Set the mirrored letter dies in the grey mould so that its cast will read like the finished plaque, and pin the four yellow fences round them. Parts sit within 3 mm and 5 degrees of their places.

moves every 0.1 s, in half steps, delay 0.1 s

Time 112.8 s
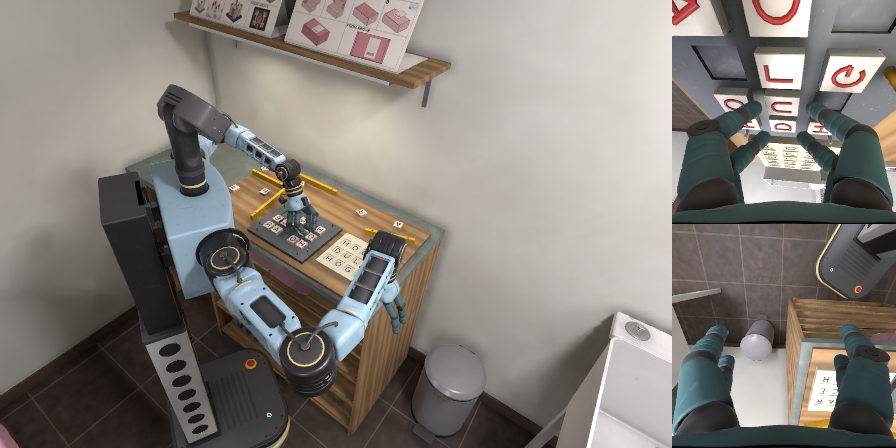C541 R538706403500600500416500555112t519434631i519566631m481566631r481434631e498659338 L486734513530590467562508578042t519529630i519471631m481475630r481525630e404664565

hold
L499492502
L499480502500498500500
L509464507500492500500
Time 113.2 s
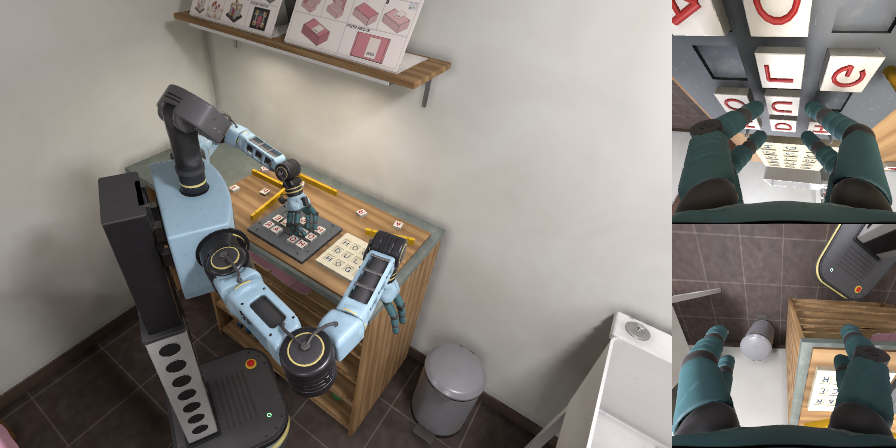C541 R538706403500600500416500555112t519434631i519566631m481566631r481434631e498659338 L486733513529590467562508578041t519528631i519472631m481472631r481528631e404664565

L528450519502482501500
L556448538505464504500
L587456557506446505500
L608472573508432506500e580476488
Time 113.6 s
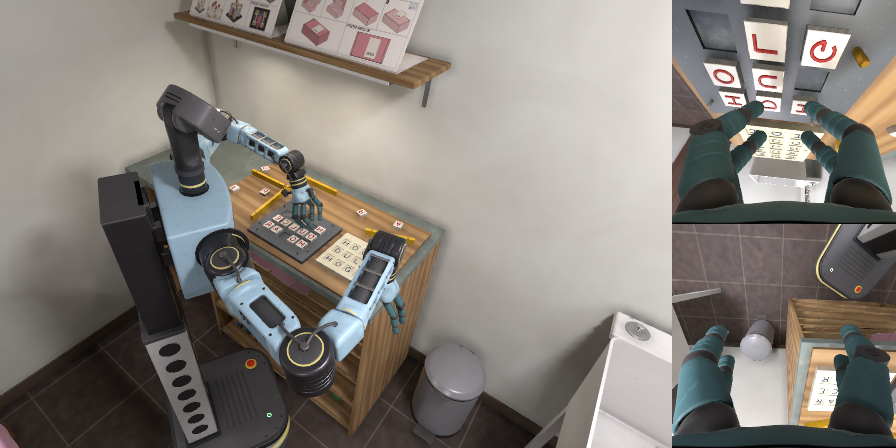C541 R537706403500600500416500555112t519434631i519566631m481566631r481434631e498659338 L492726518532591473551508586040t519528631i519472631m481472631r481528631e405662565

L622486581508422506500
L627498588509418507500
L628504589508416509500
L626508589508418509500
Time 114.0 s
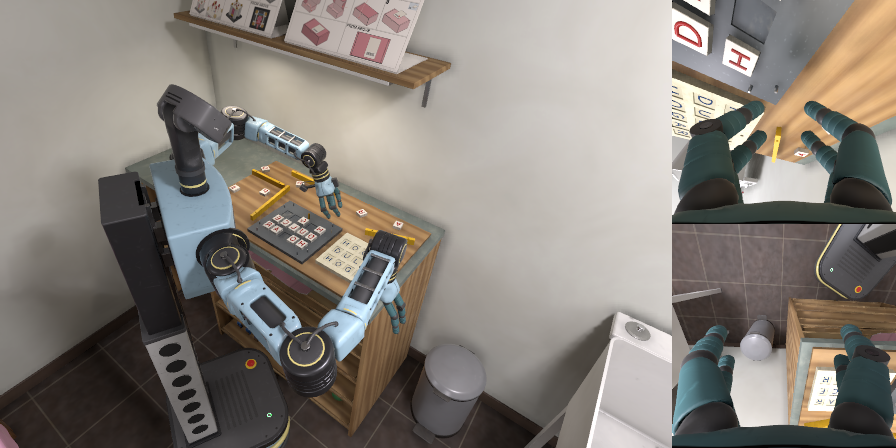C541 R538706403500600500416500555112t519434631i519566631m481566631r481434631e498659338 L516724534535594495502505600040t519528631i519472631m481472631r481528631e425659561

L624512588507418508500
L613516582507424508500
L597518570505434506500
L569516551504452505500
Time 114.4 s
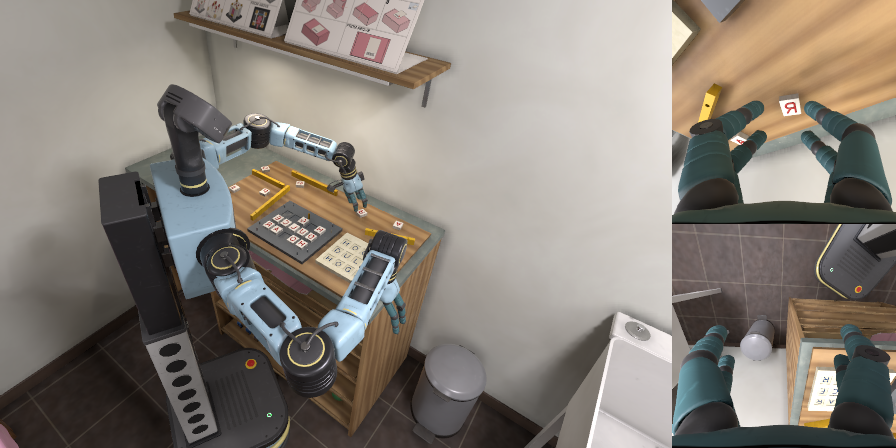C541 R538706403500600500416500555112t519434631i519566631m481566631r481434631e498659338 L534726547528595510462502592040t519528631i519472631m481472631r481528631e441660552

L540512531502470501500
L516508515
hold
hold
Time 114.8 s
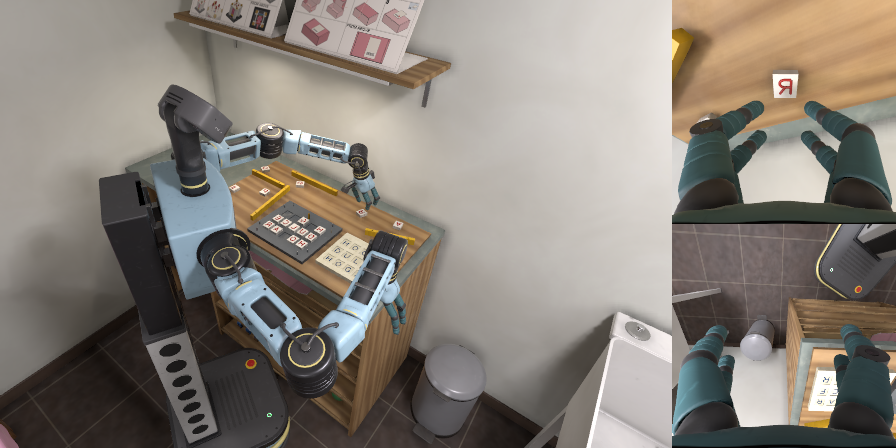C541 R538706403500600500416500555112t519434631i519566631m481566631r481434631e497659338 L542728553524596515446500584040t519528631i519472631m481472631r481528631e452663542

hold
hold
L496516499t500497499i500504499m500503499r500497499
L493532500503500500500t500493498i500510498m500509498r500491498
